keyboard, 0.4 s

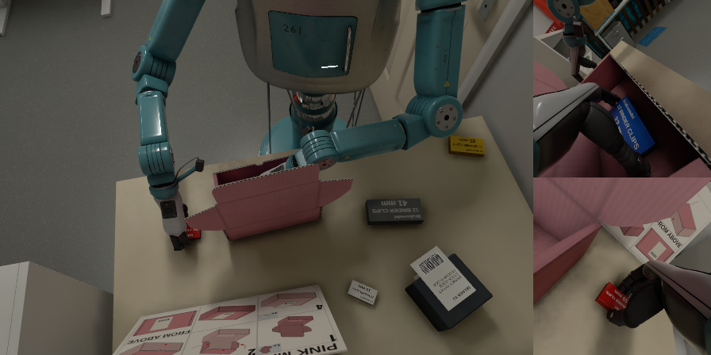R -274 900 307, 0 100 0, 8 0 -100, 35, tips 15 21 124, 20 70 125, 4 71 125. L -49 895 403, 0 100 0, 97 0 23, 96, tips 15 19 119, 21 -111 122, 4 -113 121. Base. Camera 916, -7 89 45, 100 8 0

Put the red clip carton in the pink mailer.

R> a2 r36 w5 x15 L> r36
